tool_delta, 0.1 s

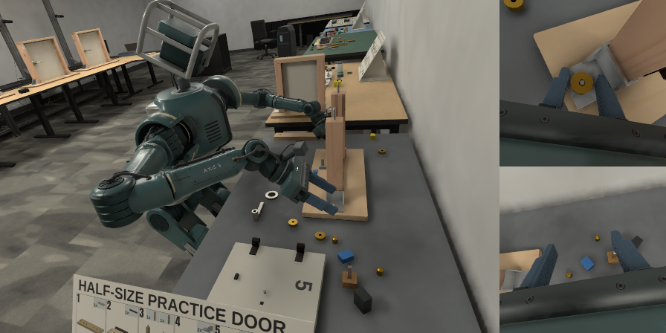R 131 426 578, 80 58 -17, -20 -1 -98, 75. L 301 590 1159, 42 71 -57, -80 -1 -60, 37. Base. Camera 1378, -7 48 88, 99 14 0

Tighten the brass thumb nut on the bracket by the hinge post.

R500500500 L500500501522501477500 B500500500
